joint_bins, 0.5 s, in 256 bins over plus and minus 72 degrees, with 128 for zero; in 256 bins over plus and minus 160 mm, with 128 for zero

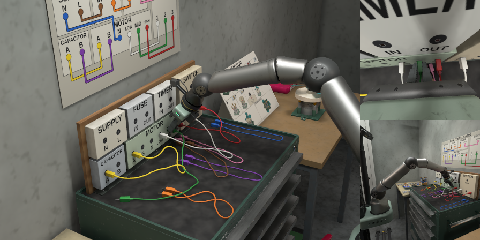R joints 32 46 43 73 -40 39 16, 776 -86 1036, 57 0 -82, 0 -100 0, 12. Torso joints 497. Camera -7 1069 1732, 49 -76 -43, -85 -53 -3

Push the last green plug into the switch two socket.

130 125 128 132 129 128 129 50 128
